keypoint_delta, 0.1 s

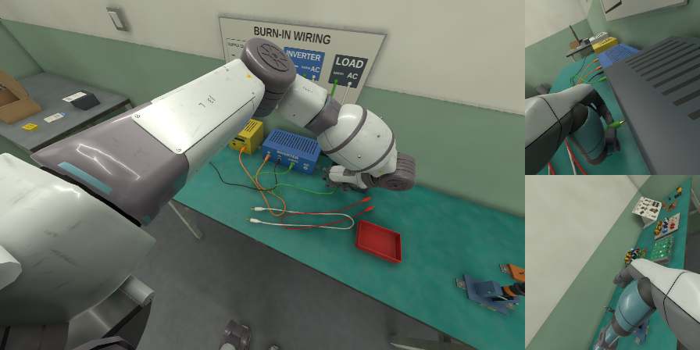R 590 321 -98, -2 19 98, 99 13 -1, 119, tips 21 -14 152, 30 130 154, 6 130 155. L 299 591 420, 7 99 15, 90 0 -44, 0, tips 25 -45 132, 27 -70 135, 9 -56 79. Base. Head 26 51. Camera 623, 0 77 63, 100 0 0

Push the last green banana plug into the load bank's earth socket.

R500500500t500500500 L502500504500500500500500500t505479488i504518489m500500500
